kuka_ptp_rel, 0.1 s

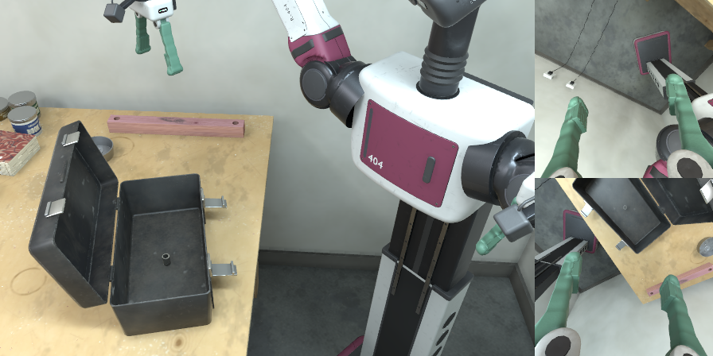R joints 10 140 99 141 -93 8, 317 -437 541, 0 0 -100, 0 -100 0, 100. L joints 16 141 108 -36 91 -164, 272 287 538, 0 0 -100, 0 -100 0, 100. Torso joints 928. Camera 733 366 985, -50 -58 -65, -76 65 0

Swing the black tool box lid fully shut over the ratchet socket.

R: PTP_REL {A1 -0.06, A2 -0.32, A3 -0.18, A4 -0.49, A5 0.03, A6 0.13}
L: PTP_REL {A1 -0.02, A2 0.13, A3 -0.01, A4 0.10, A5 -0.02, A6 -0.05}
